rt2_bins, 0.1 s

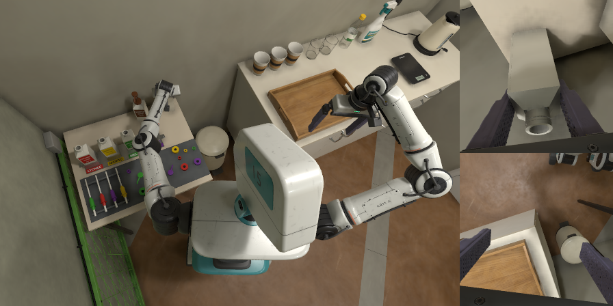R 360 -289 521, 0 0 -100, 0 100 0, 128. L 740 368 103, 48 14 -87, -27 96 0, 56. Base. Camera -59 140 1231, 39 -10 -91, 2 -99 12

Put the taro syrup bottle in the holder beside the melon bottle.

0 128 128 128 128 128 128 0 126 127 135 128 129 123 154 128 128 128
